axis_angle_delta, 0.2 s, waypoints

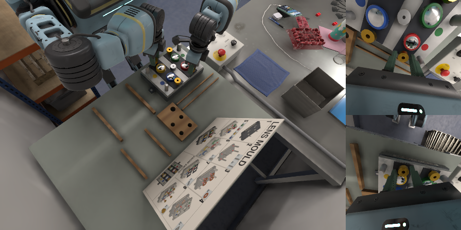R 314 18 83, 1 3 -100, -45 90 3, 34. L 454 109 82, 0 0 -100, -35 94 -1, 34. Base. Camera 719 -326 712, -24 32 -92, 70 71 6

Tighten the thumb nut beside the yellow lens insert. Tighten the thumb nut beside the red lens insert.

right position: 0.0 0.0 0.0; rotation: -0.02 -0.03 1.00 27.7
left position: 0.0 -0.1 0.1; rotation: 0.00 0.00 1.00 27.7; gripper: 3.4
base: 0.0 0.0 0.0
